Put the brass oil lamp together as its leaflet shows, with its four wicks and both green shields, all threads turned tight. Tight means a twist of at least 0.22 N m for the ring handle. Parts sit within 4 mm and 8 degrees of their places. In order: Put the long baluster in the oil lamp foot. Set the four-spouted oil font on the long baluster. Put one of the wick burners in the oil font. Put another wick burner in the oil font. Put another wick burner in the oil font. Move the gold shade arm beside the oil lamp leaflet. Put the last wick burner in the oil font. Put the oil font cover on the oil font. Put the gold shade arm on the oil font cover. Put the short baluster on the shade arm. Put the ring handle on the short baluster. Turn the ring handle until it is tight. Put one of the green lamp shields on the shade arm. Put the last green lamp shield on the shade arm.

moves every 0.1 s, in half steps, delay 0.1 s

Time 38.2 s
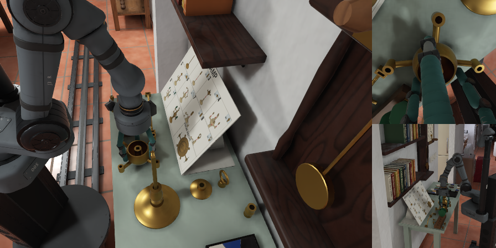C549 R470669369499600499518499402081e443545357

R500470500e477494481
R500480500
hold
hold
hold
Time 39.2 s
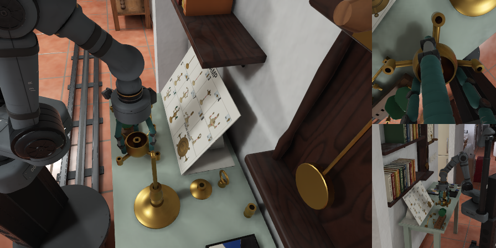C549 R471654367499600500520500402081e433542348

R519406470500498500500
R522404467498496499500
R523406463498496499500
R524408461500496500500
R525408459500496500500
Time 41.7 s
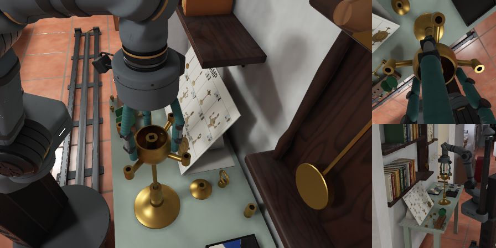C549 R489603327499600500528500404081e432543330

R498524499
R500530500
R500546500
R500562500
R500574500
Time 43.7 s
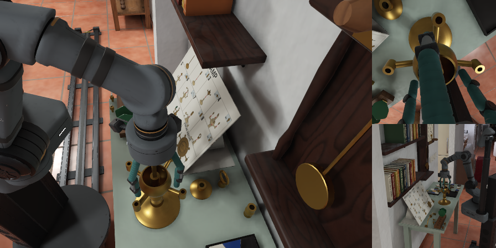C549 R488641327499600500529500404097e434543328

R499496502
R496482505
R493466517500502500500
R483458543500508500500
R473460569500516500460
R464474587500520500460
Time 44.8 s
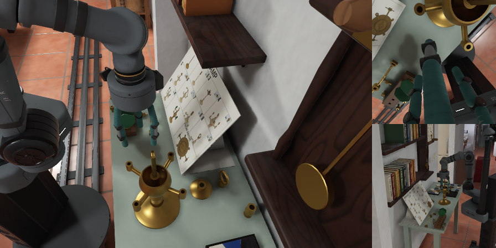C549 R475631357500600499507499400066e421541339

R449522595502520501500
R450524594501518502500e502500528
R448526593501518502500e509500532
R448528593502520501500
R448530593502520501500
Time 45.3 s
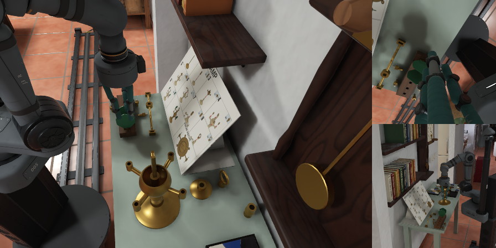C549 R461638383500600499489499401027e420541347

R448534591502518501500
R449538589502516501500
R449540587502512501500
R452546586
R455552583
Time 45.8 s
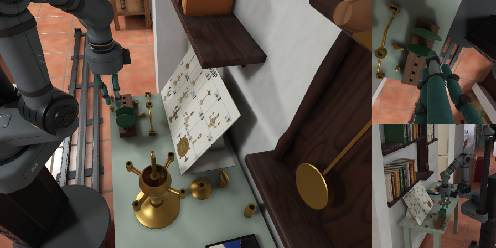C549 R447647407501600499474499403027e423541365

R463560570
R471562556
R482554532
R494538515
R499520504
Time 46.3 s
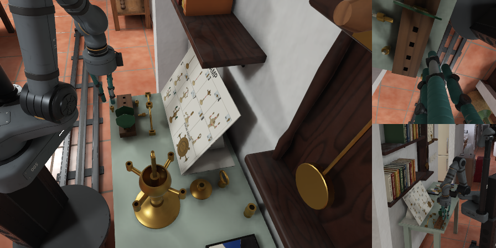C549 R437663424500600498474499404027e425544388

hold
R502500501
hold
R500502500
R500510500
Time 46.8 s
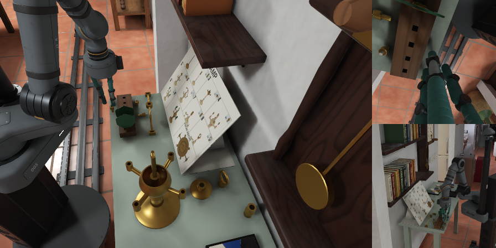C549 R437665425500600500474500404027e426545391

R500520500
R502528501e513514514
R502530501e515518513
R501526498e511514512
R500520500
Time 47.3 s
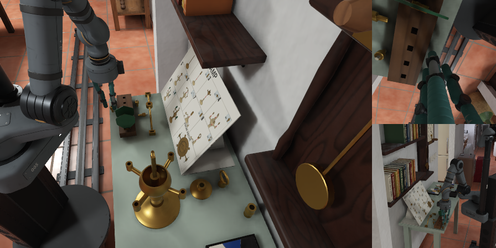C549 R437671425500600499474499404027e428547394

hold
R500502500
hold
R500500500500500500484
hold
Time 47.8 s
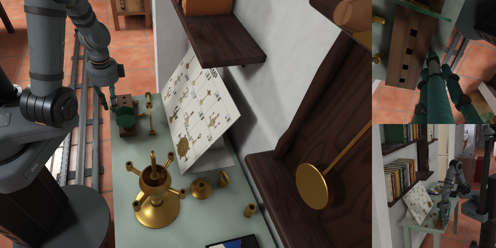C549 R437674425500600500474500404027e429549396

hold
hold
hold
hold
R500498500500500500495
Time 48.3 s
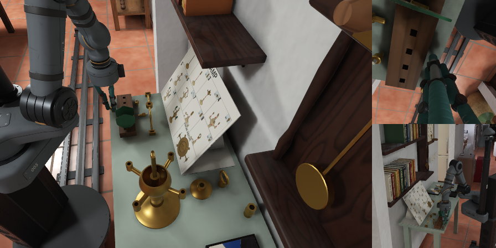C549 R437674425500600500474500404015e429549396

R500484500
R500470500
R500466500
R500470500
R500482500
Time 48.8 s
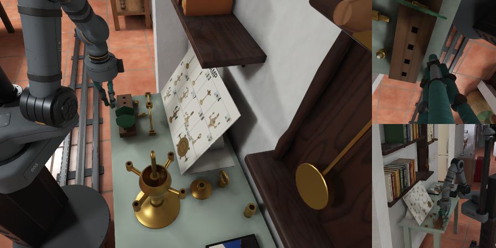C549 R437668425500600500474500404015e427547392

hold
hold
hold
hold
R500484492500498500500
R503468482500494500500
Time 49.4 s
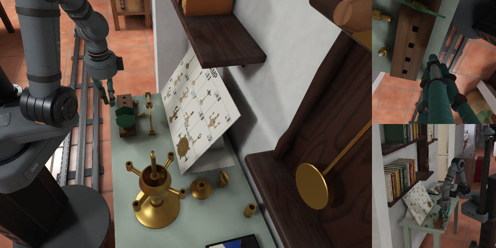C549 R437666425500600500473500404015e427546390

R505454462500492500500
R509448442500490500500
R512448424499490502500
R515452413498490501500e494492392
R520456410498488501500e499496391
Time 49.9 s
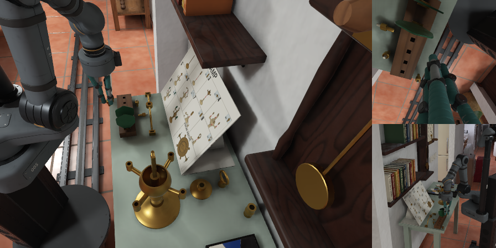C549 R439654413500600501481501402015e424541370

R521458406498488501500e493498396
R523460407499490502500e485498404
R525462409498490501500e478498412
R529464408498490501500e475500424
R532466407498490501500
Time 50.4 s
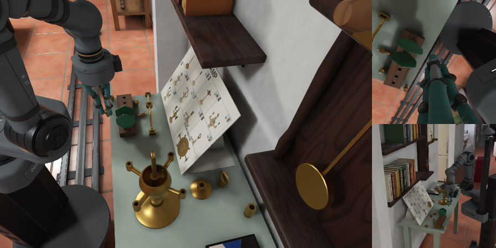C549 R445643388500600501491501400015e421541342

R535466408498490499500
R537466411498490499500
R537468409498490501500
R540470407498490499500
R541472410498490499500
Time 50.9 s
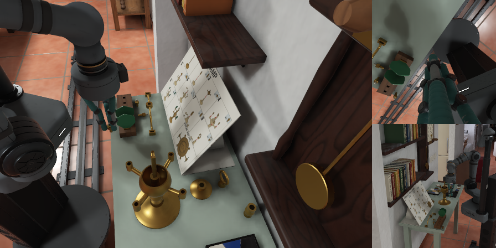C549 R455633364499600501501501400015e412541327

R541472410496490499500
R544476409496490499500
R544478409498490499500
R542480406498490499500
R544482407498488499500
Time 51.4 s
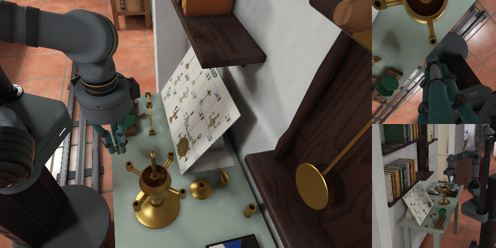C549 R466626339499600501510501401015e410541323

R544486407498488499500
R542494408498488499500
R534508418498488499500
R528518433498490499500
R518526461497492497500
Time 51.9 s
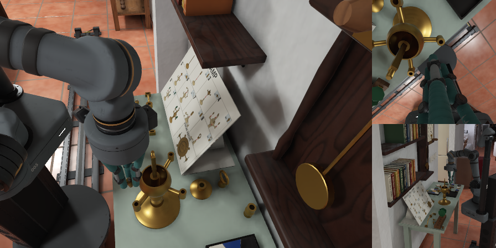C549 R476624315498600501521501402015e419542319

R508528486
R501516498
R500504500500500500500
R500500500
hold
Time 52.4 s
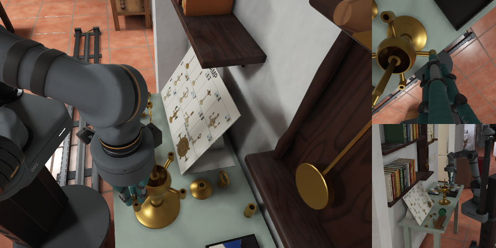C549 R479629309499600499525500403015e422543317

hold
R500504500
R500506500
R500508500
R500508500
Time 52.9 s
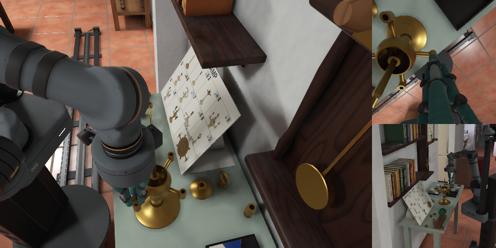C549 R479630309499600500525500403015e422543317

R500510500
R500510500
R500512500
R500512500
R500510500
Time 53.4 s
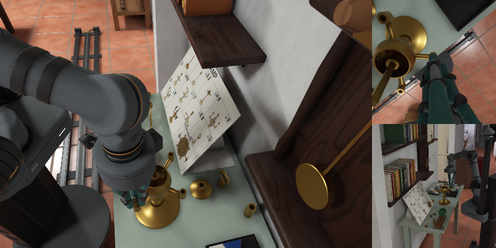C549 R479633309499600500525500403015e423543317

R500510500
R500510500
R500510500
hold
hold
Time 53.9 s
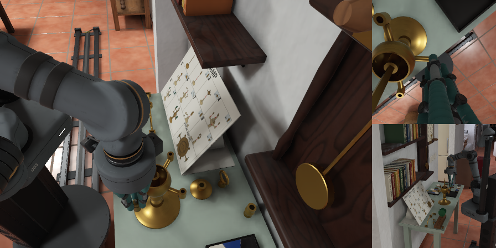C549 R479635309499600499525500403015e423544316

R499502502500500500512
hold
hold
hold
hold
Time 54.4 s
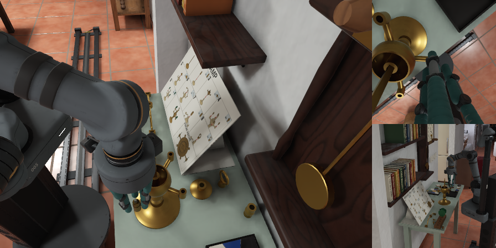C549 R479635309499600499525500403027e423544316

R499492504500502500500
R497476512500506500500
R490468533500510500500
R481472559500514500500e475494514
R472482579499514502500
R467492590499514502500
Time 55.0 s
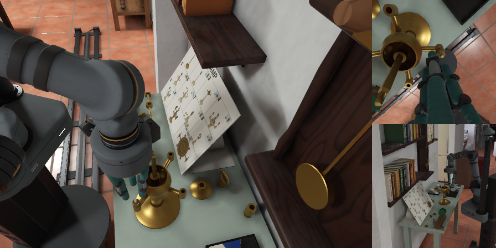C549 R477630317499600499518500402027e419542319

R467502597502514501500
R469508599502514501500
R467512597502512501500
R467514597501512502500
R467516597502512501500
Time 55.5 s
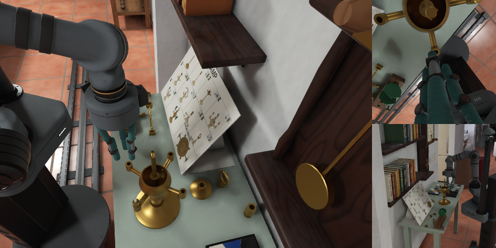C549 R468630342500600499505499400027e414541325

R467518597502512501500
R467518597502512501500
R467520597502512501500
R467520597502512501500
R468522595502512501500
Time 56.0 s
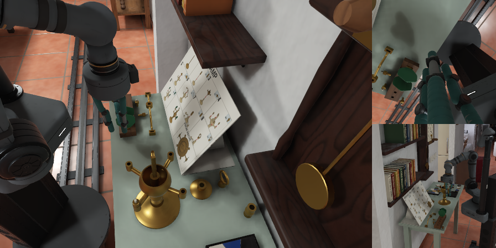C549 R459635369500600499494499400027e418541332

R468522595502512501500
R468524595502512501500
R467524597504512501500
R468526595504512501500
R470528595502512501500
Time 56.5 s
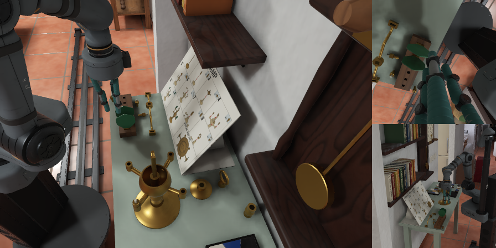C549 R450641394500600499483499401027e425542348

R470528595502512501500
R470530593502514501500
R469534591502514499500
R471538592502514499500e503528582
R472542590502514501500e502534580
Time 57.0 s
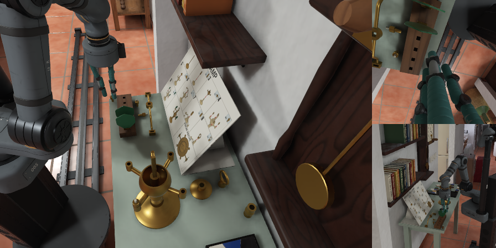C549 R441650420500600499471499404027e428545371

R475548578504514501500
R480552567504512499500
R486546546502510499500
R495538526502510501500
R499524510
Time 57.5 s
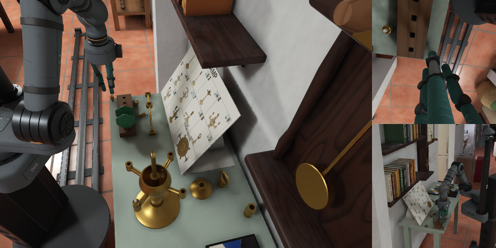C549 R434663439500600499460499408027e427554392

hold
R502500499502500499500
hold
hold
R500502500
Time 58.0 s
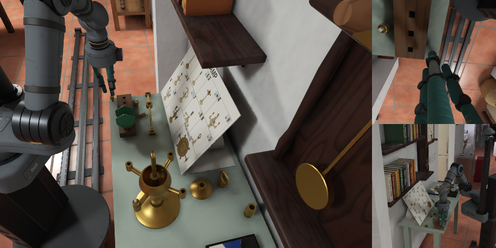C549 R434666440500600500457500410027e428556393

R500512500
R500522500
R500528500
R500528500
R500526500
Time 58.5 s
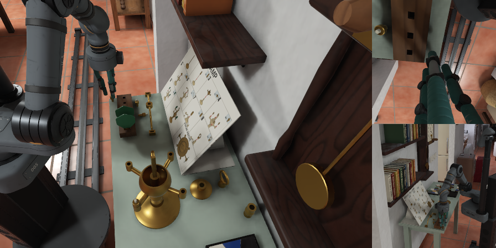C549 R434670440500600500457500410027e428558395

R500520500500500500500
R500512500
hold
hold
R500498500500500500484
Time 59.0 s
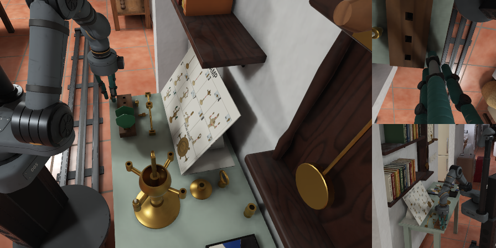C549 R434674440500600500457500410027e428560397

hold
hold
hold
hold
hold
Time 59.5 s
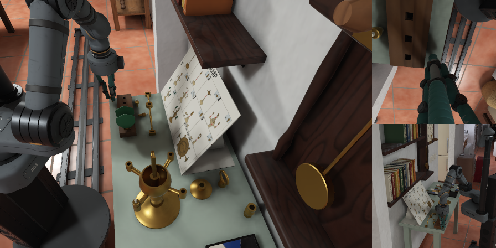C549 R434674440500600500457500410015e428560397

R500498500500500500495
R500484500
R500470500
R500466500
R500470500
R500482500
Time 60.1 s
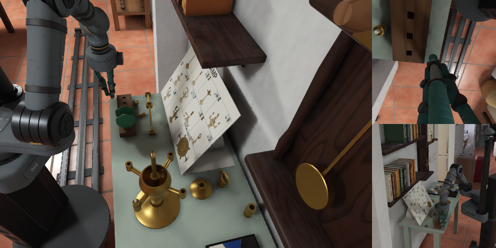C549 R434669440500600500457500410015e428557395

hold
hold
hold
R506484493
R515468484
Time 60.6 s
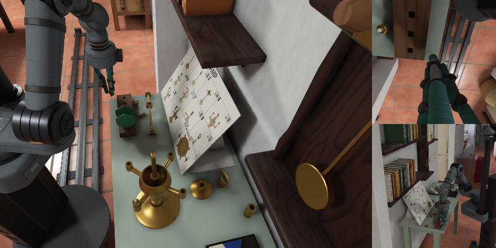C549 R434667440500600500457500410015e428556394

R532454463
R547450447
R557450435
R561454428498498499500
R564456425498494499500
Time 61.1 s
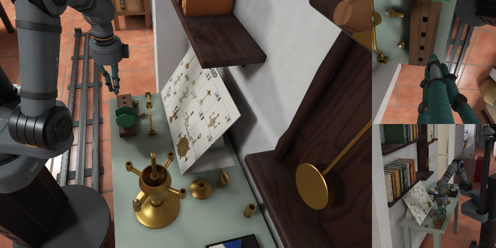C549 R444655429500600501457501410015e431550380

R564458423498490501500
R564460423498490501500
R564462423498490499500
R563464421498488499500
R562466418498488499500
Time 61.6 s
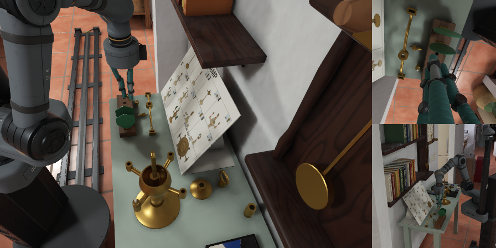C549 R461643409499600500465500406015e433545362

R560466418498488499500
R558466415498488499500
R556468414498490499500
R555470412498490499500
R553472411498488499500
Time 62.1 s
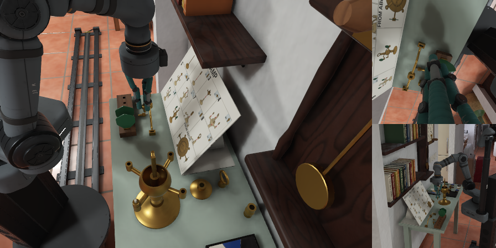C549 R478634386499600500475500403015e434544349

R551472411498488499500
R548474408498488499500
R547476405498488499500
R543478402498488499500
R541480402498488499500
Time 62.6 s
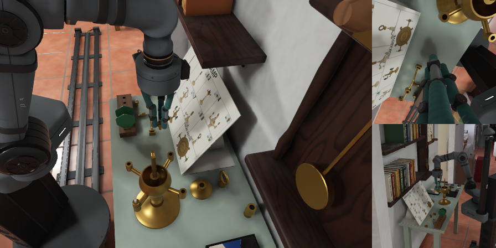C549 R491626361499600500486499401015e437544340

R539482403499488498500
R538486401500488500500
R534492398500486500500
R532500399498486499500
R525512409498486499500
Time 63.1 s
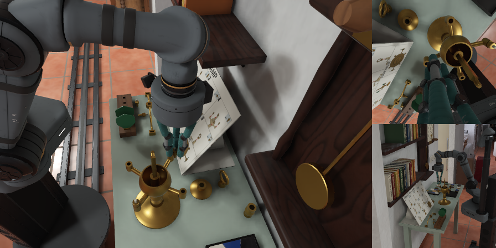C549 R502622334499600500498500400015e443547330

R518524426498486499500
R513532456499490498500
R506530481499494498500
R501518498
hold
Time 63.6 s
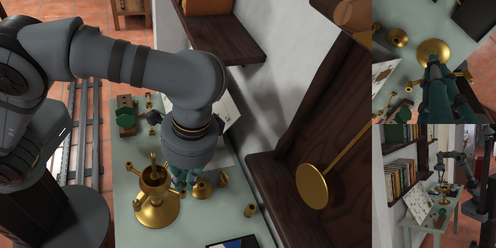C549 R506629317499600499508499400015e448550323

hold
hold
hold
R500502500
R500504500
R500506500
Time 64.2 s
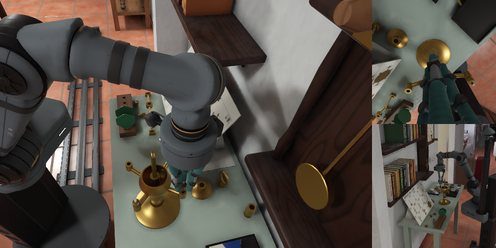C549 R506629317499600499508499400015e448550323

R500508500
R499510502
R499510502
R500510500
R500510500
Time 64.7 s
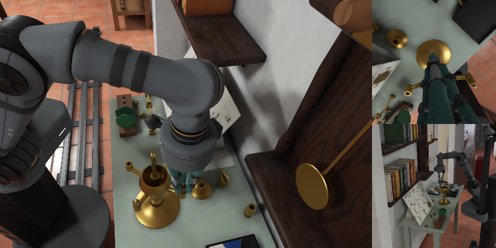C549 R506632318499600499508499400015e448551323

R500512500
R500512500
R500512500
R499510498
hold
